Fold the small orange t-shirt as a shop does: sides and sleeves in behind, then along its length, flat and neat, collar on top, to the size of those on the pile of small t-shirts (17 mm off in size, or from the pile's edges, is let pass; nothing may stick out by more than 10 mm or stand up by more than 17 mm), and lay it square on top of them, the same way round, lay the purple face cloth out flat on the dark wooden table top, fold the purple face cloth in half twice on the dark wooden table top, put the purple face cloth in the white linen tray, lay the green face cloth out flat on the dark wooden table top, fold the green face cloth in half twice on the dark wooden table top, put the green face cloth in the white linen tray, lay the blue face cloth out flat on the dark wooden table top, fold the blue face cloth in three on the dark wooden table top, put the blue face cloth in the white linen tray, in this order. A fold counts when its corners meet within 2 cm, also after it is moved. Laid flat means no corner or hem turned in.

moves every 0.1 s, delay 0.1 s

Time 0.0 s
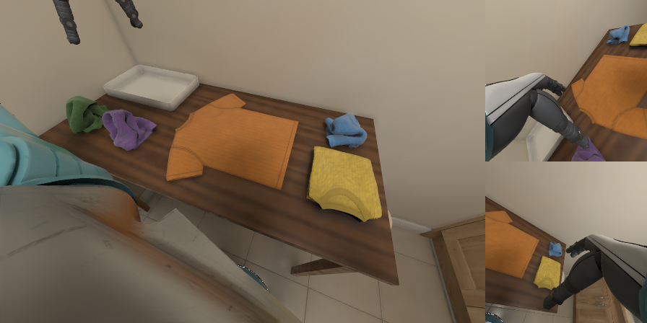C553 R521496286500600500562500578096t515488623i521606624m504606625e562470225 L437522346500600500438500422096t515512623i521394624m504394625e386532306 E538554

hold
B499504505
B497516519
B494530537
B491542552
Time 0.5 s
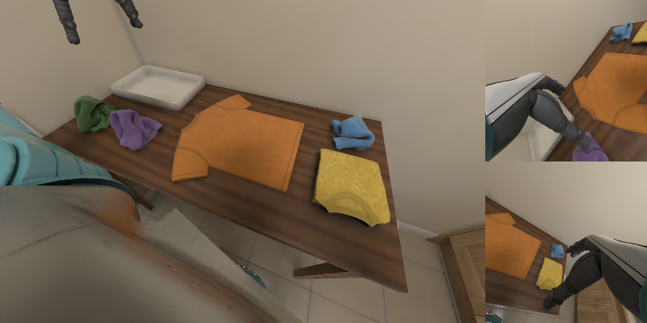C553 R521496286499600500562500578096t515488623i521606624m504606625e563470224 L437522346500600500438500422096t515512623i521394624m504394625e388532307 E538554

B489549561
B488550562
B489545557
B492536546
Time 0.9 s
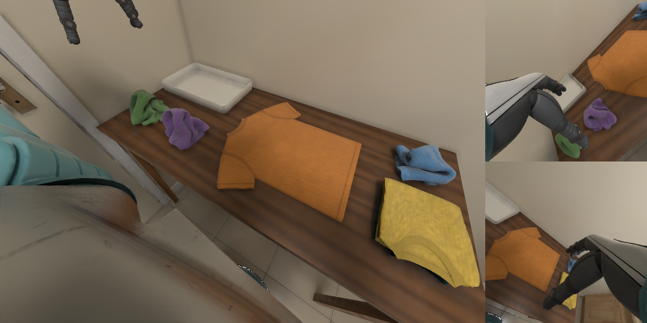C553 R521496286500600500562500578096t515488623i521606624m504606625e565470222 L437522346500600500438500422096t515512623i521394624m504394625e391532307 E538554

B495523530
B498509511
hold
hold
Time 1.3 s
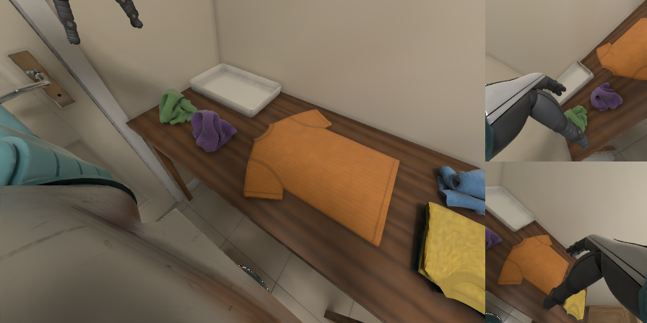C553 R521496286500600500562500578096t515488623i521606624m504606625e562470225 L437522346500600500438500422096t515512623i521394624m504394625e386532306 E538554

hold
hold
hold
hold
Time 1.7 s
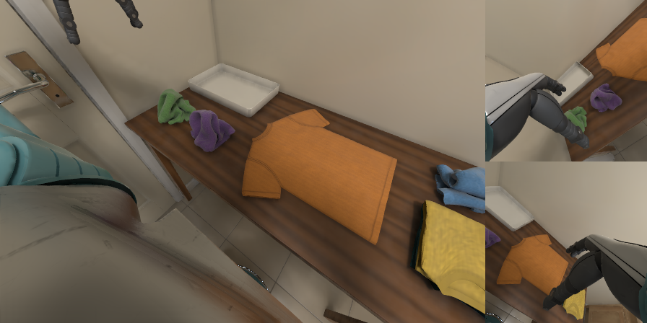C553 R521496286500600500562500578096t515488623i521606624m504606625e562470225 L437522346500600500438500422096t515512623i521394624m504394625e386532306 E538554

R500499500 L500499500
R499494499e501498503 L499495499e502498504
R498487498e501493505 L499487499e503493506
R499479498e499487505 L499478498e503485506
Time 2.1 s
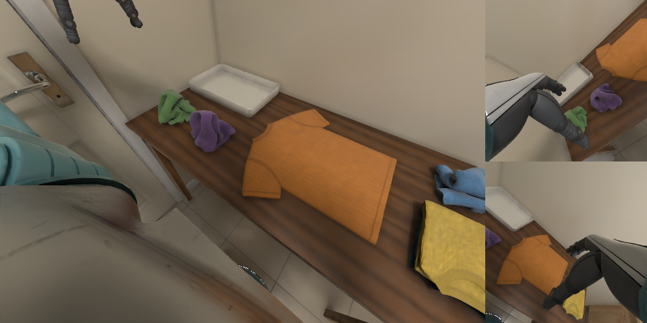C553 R521495286500600500562500578096t515488623i521606624m504606625e563471227 L437522347500600500438500421096t515512623i521394624m504394625e388533309 E538554

R499473498e497484503 L499473498501500500500e504478506
R500473500501500500500e496483502 L499473499e503476504
R500477501e497483500 L500476500e501477501
R500480501e498483500 L501480501e499478499
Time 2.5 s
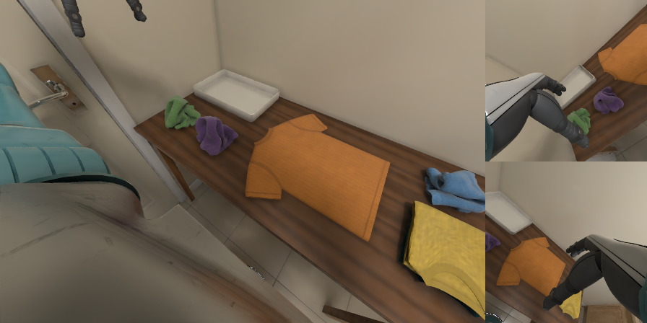C553 R524494289500600501562499578096t515488623i521606624m504606625e564473231 L439520350500600501438501422096t515512623i521394624m504394625e391533314 E538554

R500480500e498483500 L501480501e498478498
R501481500e498483500 L500480500e498479498
R501482501e498483500 L500481501e498480498
R501483502499500500500e499484501 L501483501e498480498
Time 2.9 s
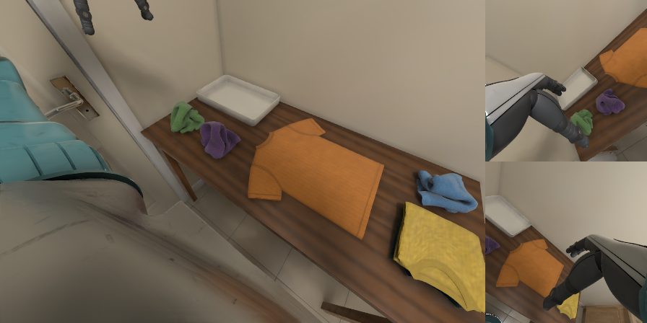C553 R526494292500600501562499578096t515488623i521606624m504606625e566475234 L442521353500600501438501422096t515512623i521394624m504394625e393533316 E538554

R501487502e501485501 L501487501499500500500e498483497
Re502493502 L501495501e499492499
hold
R501501501
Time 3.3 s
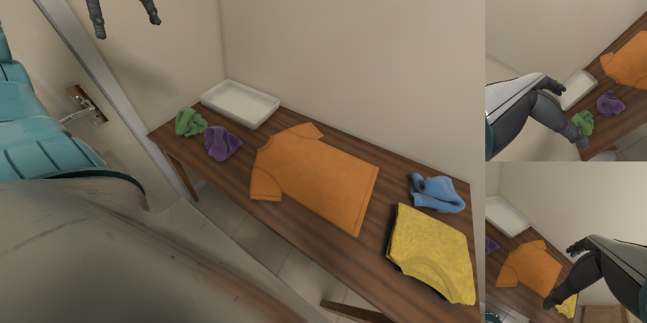C553 R528497294500600500562500578096t515488623i521606624m504606625e568477236 L444523355500600500438500422096t515512623i521394624m504394625e394534317 E538554

hold
hold
hold
E492499
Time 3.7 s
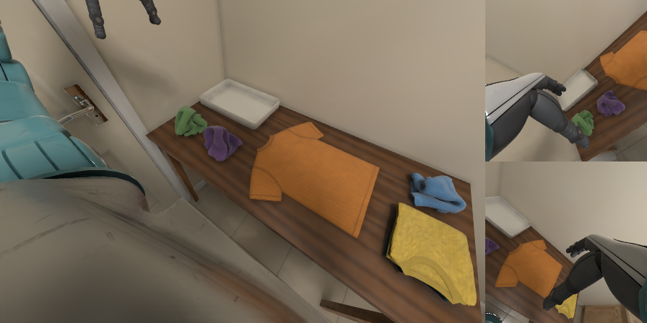C553 R528496294500600500562500578096t515488623i521606624m504606625e568477236 L444523355500600500438500422096t515512623i521394624m504394625e394534317 E538554

E468496
E435491
E405487
E389485
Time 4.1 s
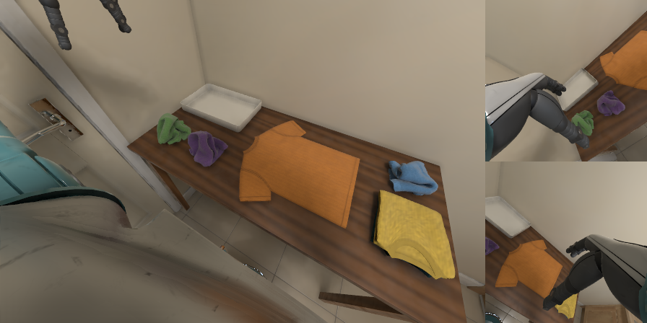C551 R513497299500600500543500590096t515488623i521606624m504606625e565477250 L418523339500600500457500410096t515512623i521394624m504394625e378535291 E525552

E391486
E412489
E446493
hold
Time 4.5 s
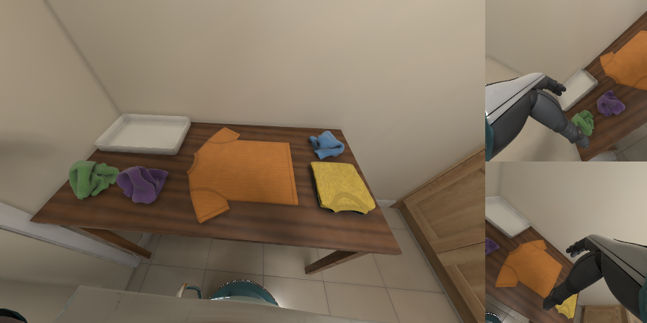C548 R486498298500600500504500600096t515488623i521606624m504606625e552478274 L382524297500600500496500400096t515512623i521394624m504394625e364536237 E502549

hold
hold
hold
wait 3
R499501499499500501500
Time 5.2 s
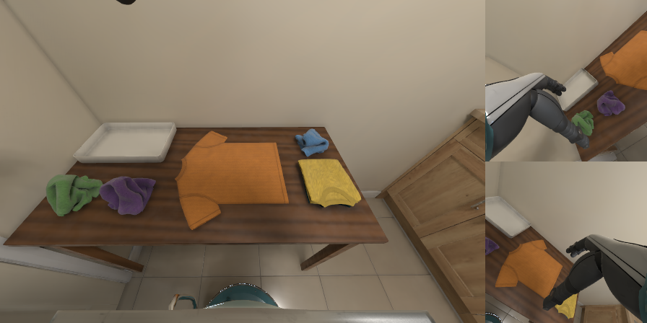C548 R483498297500600500501500600096t515488623i521606624m504606625e550478275 L380525293500600500499500400096t515512623i521394624m504394625e364536233 E500549

R497504498497499503500
R493507496494497505500e503503505
R490510493490496508500e505505507
R487513489486496511500e506507510
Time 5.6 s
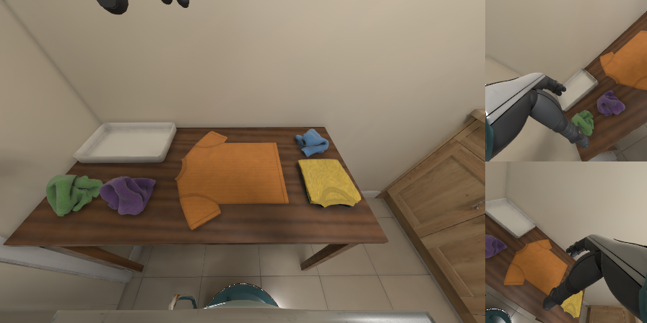C548 R480501295493599492497508600096t515488623i521606624m504606625e552480277 L380525293500600500499500400096t515512623i521394624m504394625e364536233 E500549

R484514485482496513500e508510512
R482514480478496516500e509512514
R481511475474496518500e512516517
R482506470469498520500e513518518
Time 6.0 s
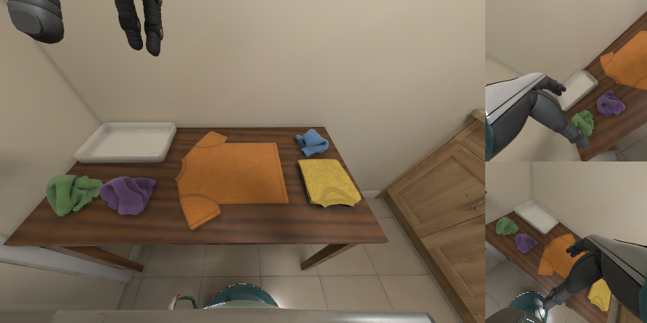C548 R472506286473589462487536592096t515488623i521606624m504606625e555485283 L380525293500600500499500400096t515512623i521394624m504394625e364536233 E500549

R483499466464500521500e515521519
R485491465459501522500e516525520
R488480466454503521500e517528520
R493470472448506520500e518529519
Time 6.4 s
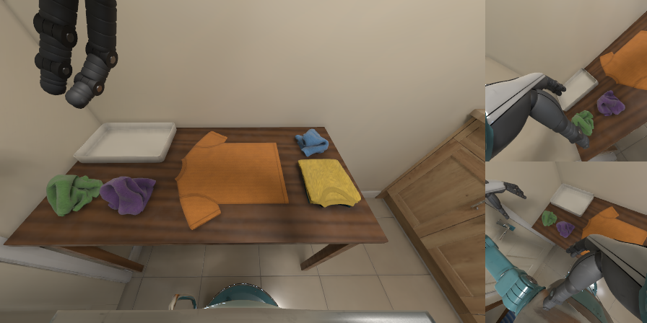C548 R465501270451543424471574561096t515488623i521606624m504606625e562495291 L380525293500600500499500400096t515512623i521394624m504394625e364536233 E500549

R498460481443508517500e519532518
R503453494438509515500e520536517
R508449511434509512500e519540516
R513450532430510509500e521544514
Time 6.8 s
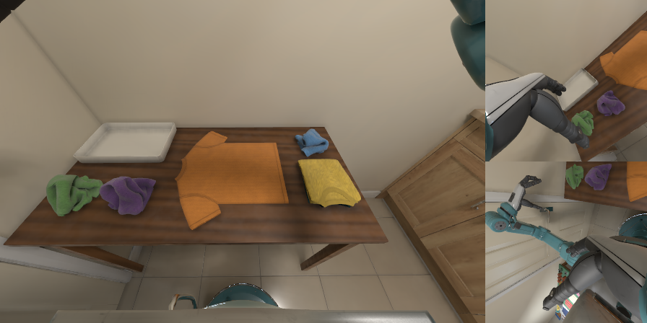C548 R465479267440462430455589491096t515488623i521606624m504606625e570509298 L380525293500600500499500400096t515512623i521394624m504394625e364536233 E500549

R516456555429510508500e520545511
R519469577430512508500e521544507
R521487593431514506500e520546504
R523511602430514503500e519547501
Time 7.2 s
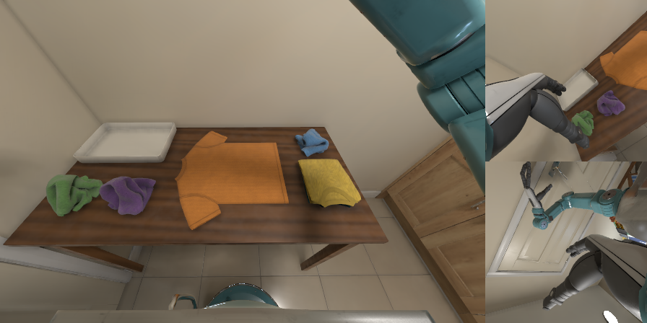C548 R473464299441419506439539431096t515488623i521606624m504606625e579527301 L380525293500600500499500400096t515512623i521394624m504394625e364536233 E500549

R525536602430513501500e520545497
R526561595431511498500
R526583581432509496500
R525600563433508494500e518542488
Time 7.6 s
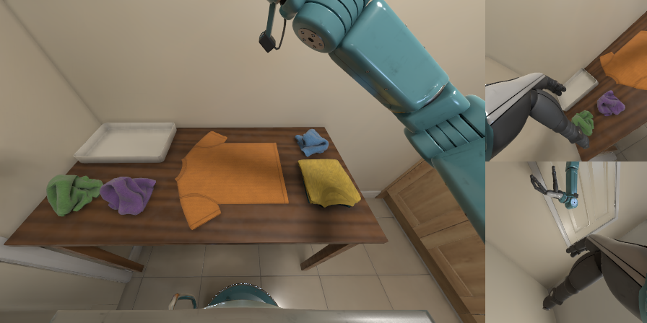C548 R484489341448467579427469439096t515488623i521606624m504606625e587544298 L380525294500600500499500400096t515512623i521394624m504394625e364536233 E500549

R525610542435507492500e517540486
R526613522440506489500e516536484
R530609509447506486500e516531483
R536602501457506482500e514527483
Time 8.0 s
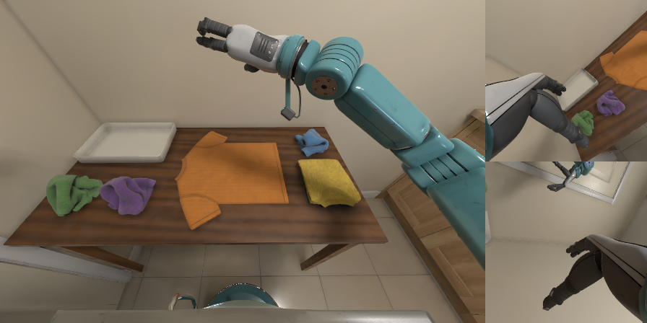C548 R496538353458546578417446487096t515488623i521606624m504606625e594560292 L380525294500600500499500400096t515512623i521394624m504394625e364536233 E500549

R540594494465504480500e513524483
R541585486469502479500e512521483
R539575478472499480500e510518484
R536564472474497483500e509516485
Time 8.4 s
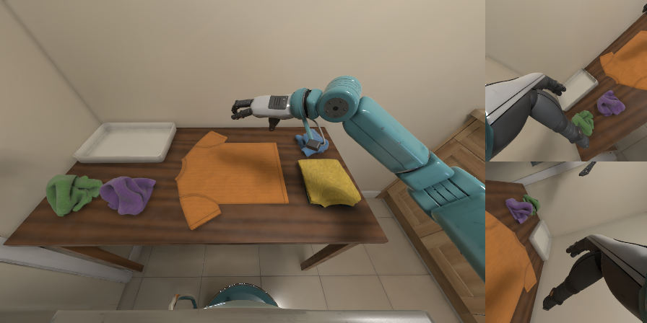C548 R511572347476582552406467509096t515488623i521606624m504606625e598567286 L380525293500600500499500400096t515512623i521394624m504394625e364536233 E500549

R534555469476495485500e508514485
R531545468479494487500e507511487
R528535469482494489500e506509488
R523528471484494491500e505508490
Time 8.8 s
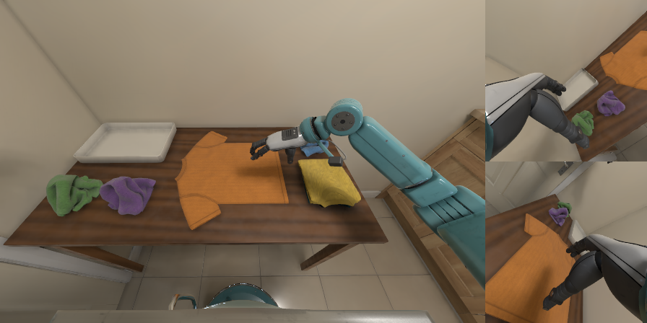C548 R527596331493598518401491508096t515488623i521606624m504606625e603575278 L380525293500600500499500400096t515512623i521394624m504394625e364536233 E500549

R519521476486494494500e503506492
R515516481489495495500e503505494
R511511486492497496500e502503496
R507506492496498498500e501502497
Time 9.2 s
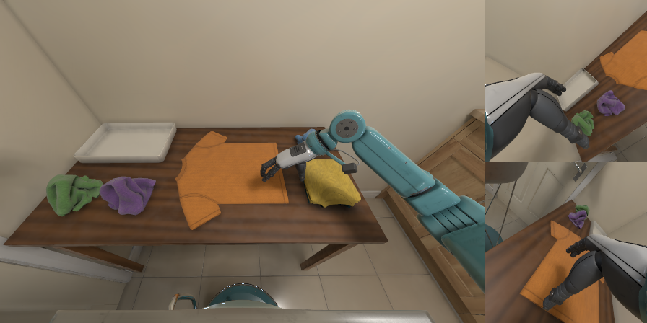C548 R533603322499600502400499502096t515488623i521606624m504606625e604577275 L380525293500600500499500400096t515512623i521394624m504394625e364536233 E500549

R503502497
hold
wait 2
L500501501
L500504502
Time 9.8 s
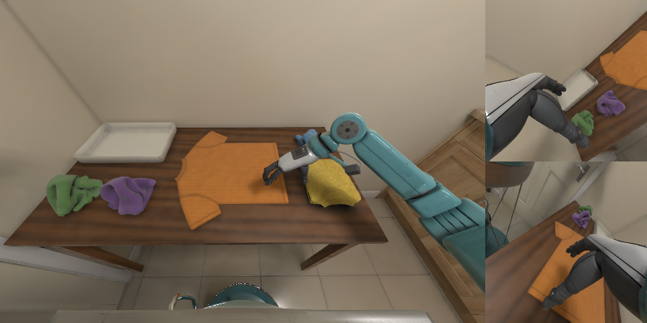C548 R534604321500600500400500501096t515488623i521606624m504606625e604577274 L380525294500600500499500400096t515512623i521394624m504394625e364536233 E500549

L500509505499500501500
L499514507498501501500
L500520510498501500500
Re500501500 L501526512497501500500e500514503
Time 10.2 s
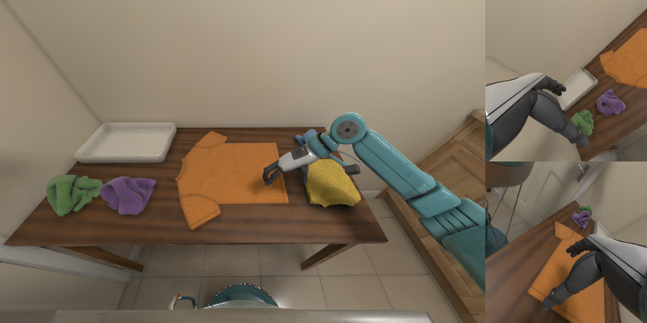C548 R534604321500600500400500501096t515488623i521606624m504606625e604577274 L379529296499600498498498400096t515512623i521394624m504394625e363538233 E500549

L503531515497502500500e501517505
L506535517497504501500e501519504
L510541518497505501500e502520504
L515545518496506501500e503523506
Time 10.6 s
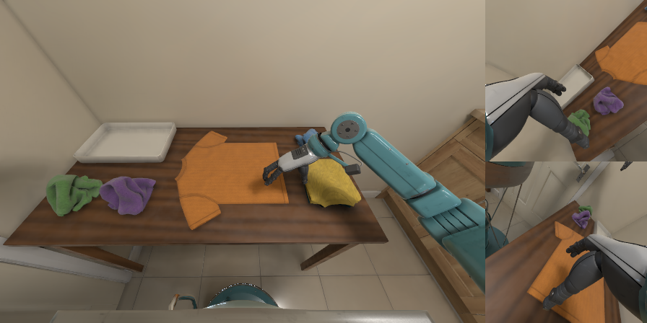C548 R534603321500600500400500501096t515488623i521606624m504606625e604577274 L381542302498600494494494400096t515512623i521394624m504394625e364545234 E500549

L520547519497508500500e505524509
L526549518497510500500e506526509
L532551517497512500500e507526510
L539550516498513500500e508526512
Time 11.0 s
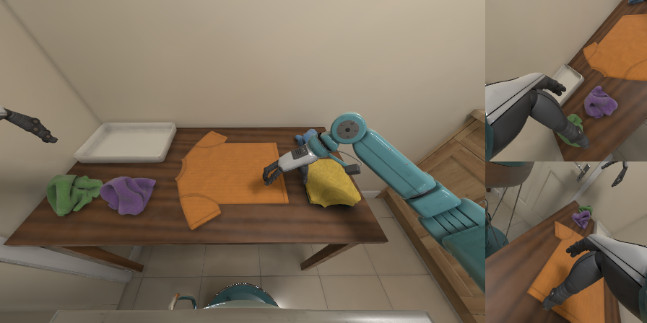C548 R534604321500600500400500501096t515488623i521606624m504606625e604577274 L391563309497599489482488402096t515512623i521394624m504394625e366556238 E500549

L545548514499515499500e510526514
L550545511500517499500e511526515
L555542507501518499500
L558538503502519498500
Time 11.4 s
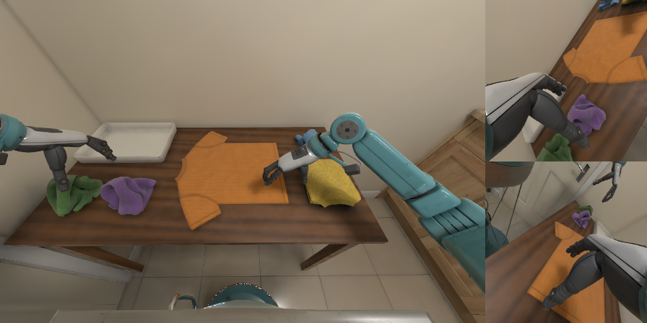C548 R534604321500600500400500501096t515488623i521606624m504606625e604577275 L410582314494599488461487409096t515512623i521394624m504394625e371566245 E500549

L559533499502519497500e514521515
L559529495502519497500e513517515
L557524492503518497500e513515515
L554519490503517497500e512514514
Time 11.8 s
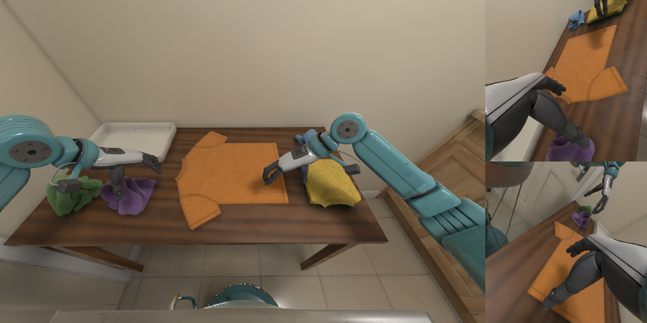C548 R534604321500600500400500501096t515488623i521606624m504606625e604577275 L434596314494600492437491423096t515512623i521394624m504394625e377574252 E500549

L549515488503516497500e511511513
L542512486503515497500e510509511
L536509486502513497500e509508509
L529507488502511497500e507506507
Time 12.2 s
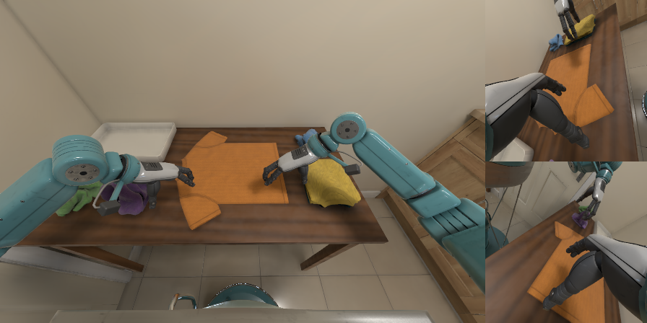C548 R534604321500600500400500501096t515488623i521606624m504606625e604577274 L454602308497600498421496439096t515512623i521394624m504394625e381578257 E500549

L522505490502508497500e505503505
L515503493501505498500e503502504
L507501497
L502500499500501500500
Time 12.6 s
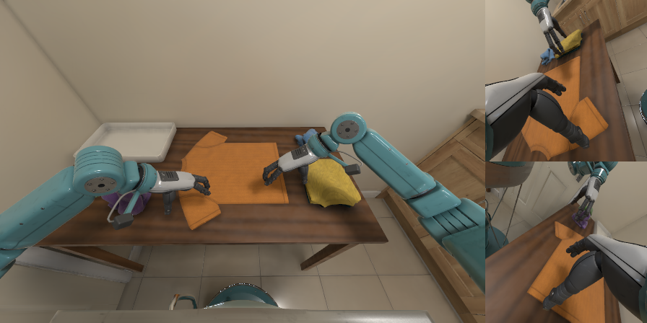C548 R534604321500600500400500501096t515488623i521606624m504606625e604577274 L463604305500600500415500447096t515512623i521394624m504394625e383579259 E500549

L500500500
hold
hold
R500502499t500504501i500496501m500496500 L500502500t500496501i500504501m500504500
R500505499t500510501i500490501m500490500 L500505500t500490501i500510501m500510500
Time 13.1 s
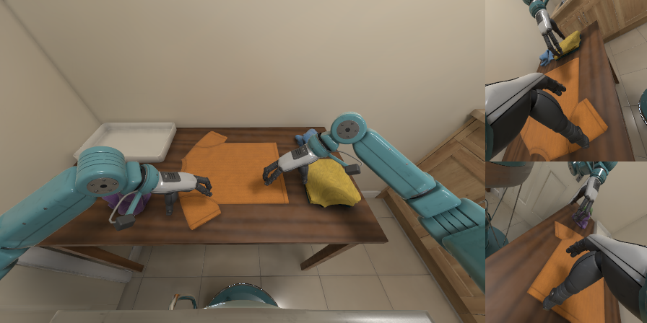C548 R534604321500600500400500501096t515488623i521605624m504606625e604577274 L463604305500600500415500448096t515512623i521395624m504394625e383579259 E500549

R500509500t500510501i500487501m500488500 L501509499t500489501i500513501m500512500
R500511501t500512500i500488500m500488500 L501511499t500487500i500512500m500512500
R500512500t500512500i500489500m500488500 L501512500t500488500i500511500m500512500
R501511500t500512500i500489500m500488500 L501511500t500488500i500511500m500512500
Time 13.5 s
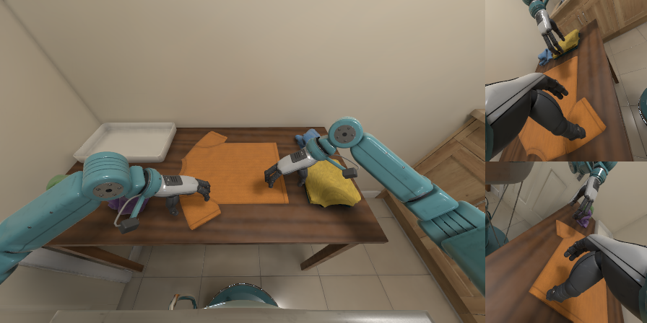C548 R534607321500600500400500501074t515502624i521590626m504592625e604578274 L463607304500600500415500448073t515497624i521410626m504408625e383580257 E500549

R501511500t500513500i500489500m500488500 L501511499t500487500i500511500m500512500
R501512500499500499500t500511500i500489500m500488500 L501512499t500488500i500511500m500512500
R500512500t500510500i500495500m500495500 L501512499t500501500i500501500m500501500
R500512500500500500500t500502500i500495500m500495500 L501512500t500491499i500506499m500503499
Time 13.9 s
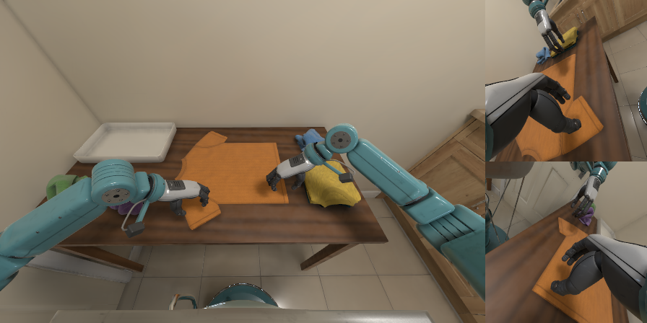C548 R535612321500600500400500501045t515516624i521576626m504577625e604580272 L463612304500600500415500448045t515483625i521424626m504423625e384581256 E500549

R500512500t500502500m500496500 L501511500t499500500i500503500m500503500
R501512500t500502499i500496499m500498499 L501511500t500496500i500504500m500505500
R500511500t501515497i500490498m500495499 L501512499t500497500i500502500m500501500
R500511500t500501500i500499500m500499500 L501512499t501482496i500511497m500505498
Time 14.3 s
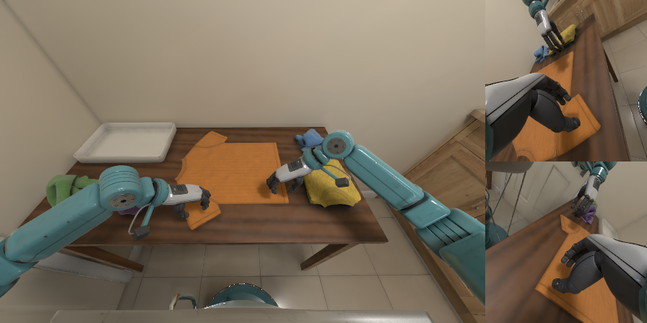C548 R535618321500600500400500501033t516523624i521570625m504572625e603582271 L464618304500600500415500448039t515480624i521427625m504426625e384583253 E500549

R500511500t500508499i500495500m500496500 L501511499t500499500i500501500m500501500
R501512500t499494502i500505501m500502501 L501512499i500497501
R501512500t500496501 L501512499m500499501
R501512500 L501511500
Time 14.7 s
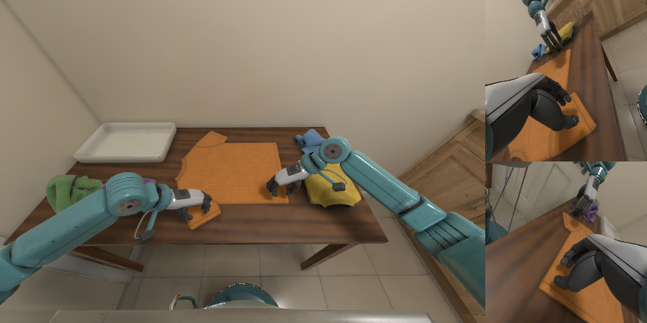C548 R535623321500600500400500501033t515523624i521571625m504572625e603583269 L464623304500600500415500448035t515478624i521428626m504427625e385585252 E500549

R500512500 L500511500
R500511500t500499500 L500512499
R500509500 L501510500
R500507500 L501507500
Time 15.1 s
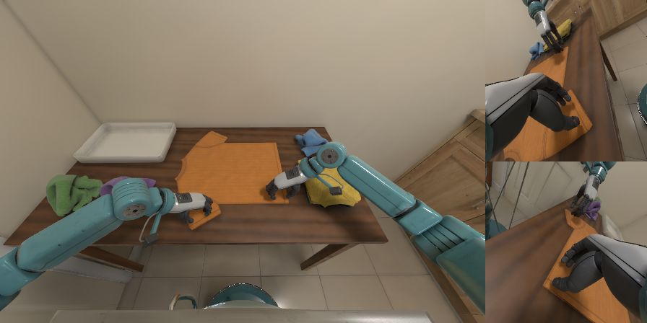C548 R535627321500600500400500501036t515522624i521572625m504573626e602585269 L465627303500600500415500448036t515479624i521428626m504427625e386586250 E500549

hold
hold
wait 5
R500501500 L501501500
R500504500 L501504500
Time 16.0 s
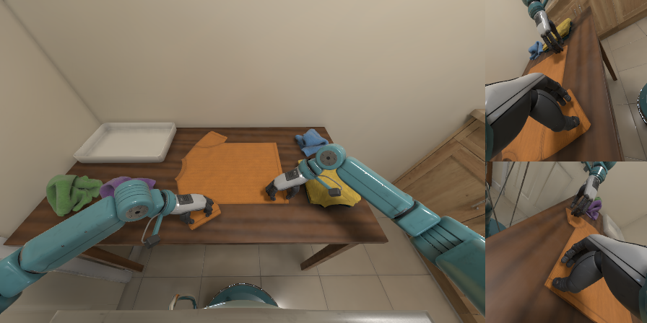C548 R535628321500600500400500501036t515521624i521572625m504573626e602585268 L465628303500600500415500448036t515479624i521428626m504427625e386587250 E500549

R500506500 L500506500
R500506500 L500506500
R500505500 L500506500
R500504500 L500506500
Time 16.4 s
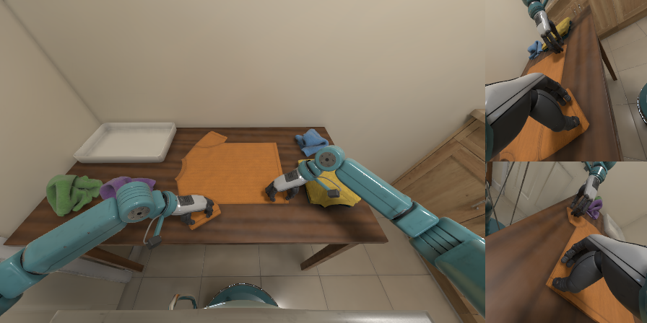C548 R535630321500600500400500501036t515521624i521572625m504573626e602586268 L465630303500600500415500448036t515479624i521428626m504427625e386587250 E500549

R500503500 L500506500
R500503500 L500506500
R500503500 L500505500
L500504500
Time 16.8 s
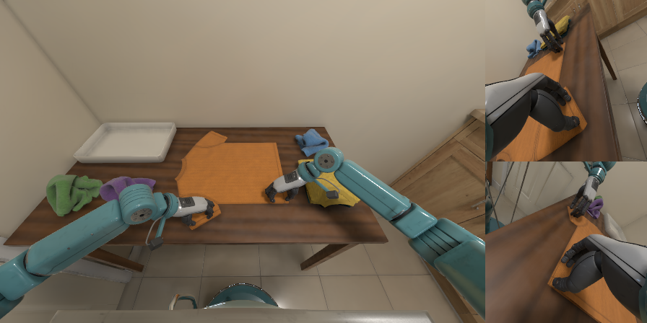C548 R535631321500600500400500501036t515521624i521572625m504573626e601586268 L465632303500600500415500448036t515479624i521428626m504427625e386588249 E500549

L499504500
Li500499500
R500501500 L499503500
R500502500
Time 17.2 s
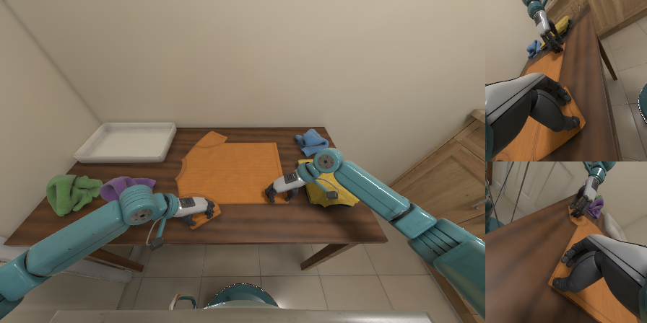C548 R535632321500600500400500501036t515521624i521572625m504573626e601586268 L465633304500600500415500448036t515479624i521428625m504428625e386588249 E500549

hold
R500501500 L499502500
R500502500 Li500498500m500499501
hold
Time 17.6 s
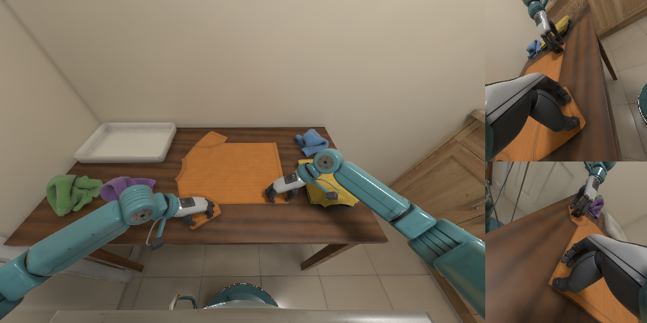C548 R535633321500600500400500501036t515521624i521572625m504573626e601586268 L465633304500600500415500448036t515479624i521428625m504428625e386588249 E500549

R500502500
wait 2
Lm499499500
L499503500
R500502500t500502500i500498500m500497500 Lt500497500i500501500m500502500
R500503500t500510498i500494499m500497499 L499504500t501493499i500503500
R499503500t501521495i500487497m500493498 Lt502480495i500512498m501507498
R498503500t503532489i499480494m500489497 Lt503467488i499521494m500511496
